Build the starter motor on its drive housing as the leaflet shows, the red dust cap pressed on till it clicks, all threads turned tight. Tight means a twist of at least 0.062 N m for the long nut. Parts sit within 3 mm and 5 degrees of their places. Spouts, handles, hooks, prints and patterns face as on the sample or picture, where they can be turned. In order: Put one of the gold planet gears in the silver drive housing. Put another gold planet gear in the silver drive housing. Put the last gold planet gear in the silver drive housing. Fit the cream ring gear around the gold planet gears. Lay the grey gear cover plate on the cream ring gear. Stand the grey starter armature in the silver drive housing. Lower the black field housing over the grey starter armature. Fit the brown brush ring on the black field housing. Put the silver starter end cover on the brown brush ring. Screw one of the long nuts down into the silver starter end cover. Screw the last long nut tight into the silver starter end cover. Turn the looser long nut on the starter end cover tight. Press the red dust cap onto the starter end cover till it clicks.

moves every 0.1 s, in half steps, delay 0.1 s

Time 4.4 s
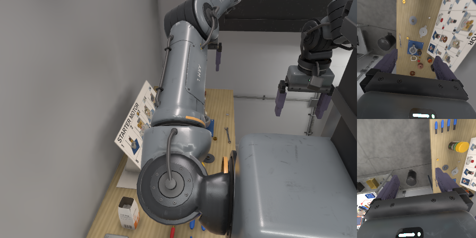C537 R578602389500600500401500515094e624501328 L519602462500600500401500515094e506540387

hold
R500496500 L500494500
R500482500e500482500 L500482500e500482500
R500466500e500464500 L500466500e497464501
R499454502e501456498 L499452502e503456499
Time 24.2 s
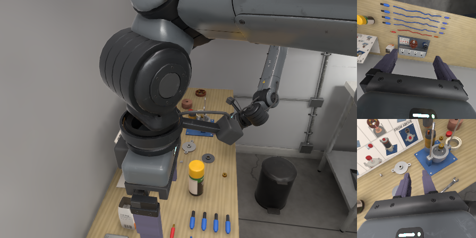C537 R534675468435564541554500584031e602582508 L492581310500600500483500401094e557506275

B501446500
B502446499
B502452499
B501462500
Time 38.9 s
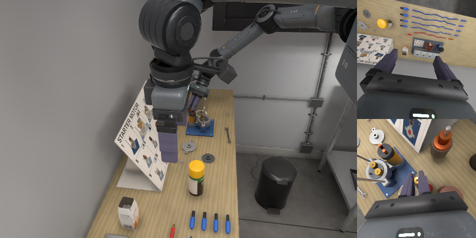C537 R512685517457576452425499567015e596580532 L496581341500600500483500401094e561506304

R576478506498534499500
R570480497500534500500
R566480489500536500500
R560480480499536502500
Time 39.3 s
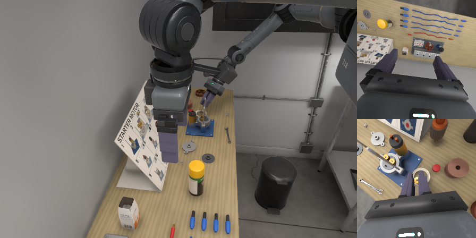C537 R528680518446577466446500584015e617573542 L496581341500600500483500401094e561506304

R555480472499536502500
R549480463498536499500
R542480456498536499500
R534480446500536500500
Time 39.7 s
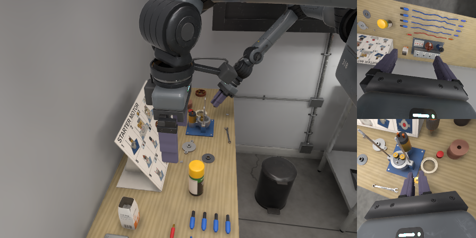C537 R540675510438576484475501597015e633569546 L496581341500600500483500401094e561506304

R529482437500534500500
R519482433500534500500
R511484435500534500500e460514495
R497490452500530500500
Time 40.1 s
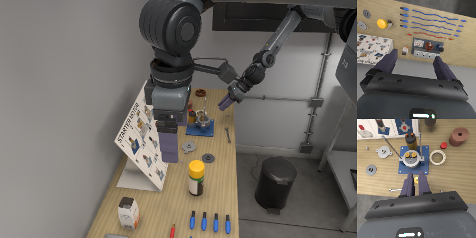C537 R545671497435576498498501600015e632570545 L496581341500600500483500401094e561506304

R478498473502524501500
R465508491501516498500
R454512503501508498500
R453512509
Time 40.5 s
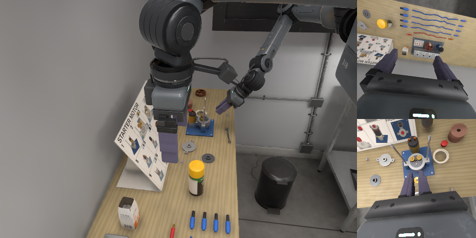C537 R539671492436576509514500599015e621574543 L496581341500600500483500401094e561506304

R454514507500500500500
R455514506
R458512505
R471514504
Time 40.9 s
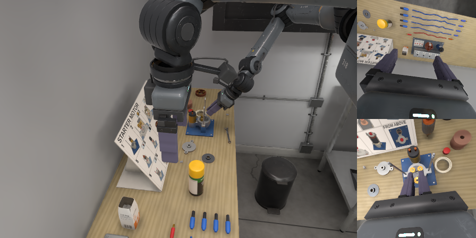C537 R529674494436576509514500599015e614576541 L496581341500600500483500401094e561506304

R486516503
R497512501
hold
hold
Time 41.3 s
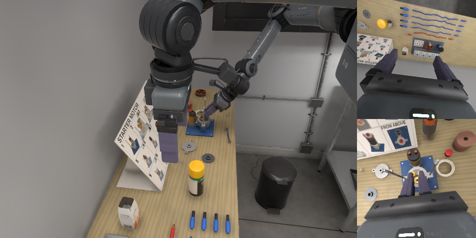C537 R526677494436576509514500599015e610578539 L496581341500600500483500401094e561506304

hold
R500502500
hold
R500506500e492498497
R500510500
R500510500
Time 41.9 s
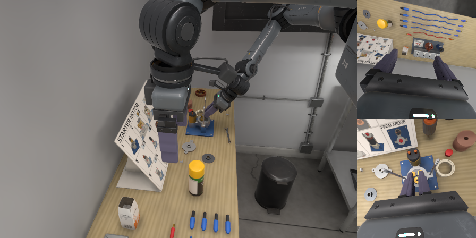C537 R526678494436577509514500599015e610578539 L496581341500600500483500401094e561506304

R502512501
R500514500
R500510500
hold
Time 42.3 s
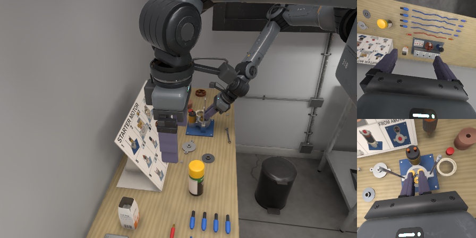C537 R526680494436577509514500599015e609579538 L496581341500600500483500401094e561506304

hold
R500502500500500500510
R500502500500500500504
hold
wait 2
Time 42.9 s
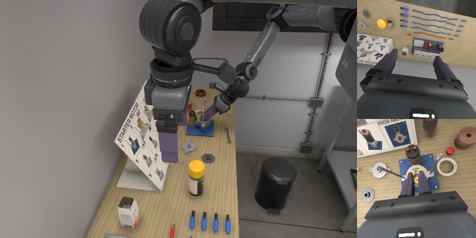C537 R526681494436576509515500599019e609579538 L496581341500600500483500401094e561506304

hold
hold
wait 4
R500490500
R506480499
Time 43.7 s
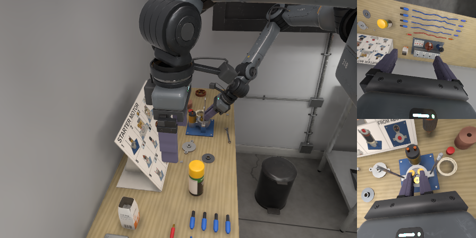C537 R526681494436576509514500599019e609579538 L496581341500600500483500401094e561506304

R521476497
R539478495
R553478493
R561476493
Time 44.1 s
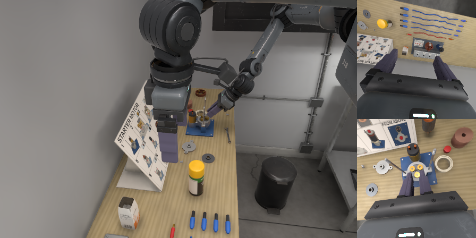C537 R532675493436576509514500599019e613577540 L496581341500600500483500401094e561506304

R558478493500502500500
R550482498499504497540
R537490513499512494540
R524498529498520489540
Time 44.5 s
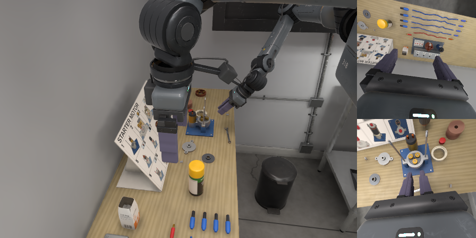C537 R544671492438577511517500599019e622574543 L496581341500600500483500401094e561506304

R513504538497526486540
R504506547496532485540
R502508547494534484532e471492497
R500508546494532484500
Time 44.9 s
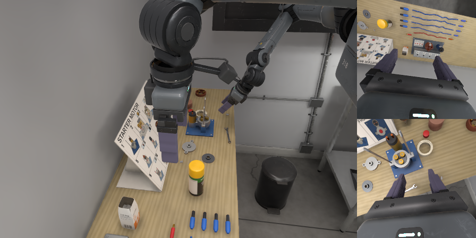C537 R547672501449584520537501593067e623573544 L496581341500600500483500401094e561506304

R498508542493532485500
R497508539493532485500
R494506537492532487500
R492506536490534486500
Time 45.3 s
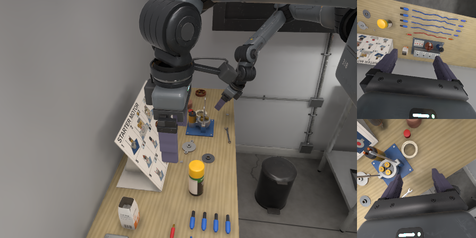C537 R547673510464590526559500581077e616572542 L496581341500600500483500401094e561506304

R490508532490534486500
R486508527489532488500
R486506524488532489500
R481504524488532489500
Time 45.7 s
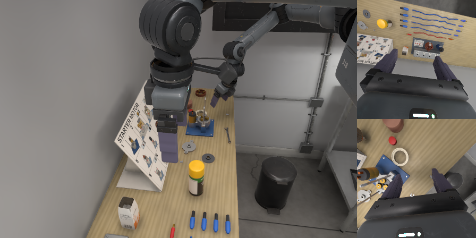C537 R544675517479595525577500564077e611573540 L496581341500600500483500401094e561506304

R478506519487532491500
R474506514486532493500
R473506511486532493500
R467504506486532493500
